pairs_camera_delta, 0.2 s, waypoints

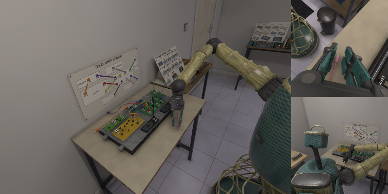R 194 163 923, -4 100 5, -97 -5 22, 23. Base. Camera 718, -7 -83 -55

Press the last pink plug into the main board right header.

position x=+1 y=+19 z=+12 rotation rx=+3.8 ry=+3.2 rz=+1.7 | base forward=+0 left=+0 turn_left=+0.0
